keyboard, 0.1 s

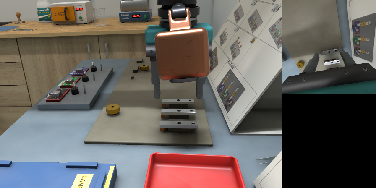R 61 191 463, 0 100 0, 99 0 -12, 67. Camera 230, -2 38 92, 100 5 0

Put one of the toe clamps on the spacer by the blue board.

> d1 f3
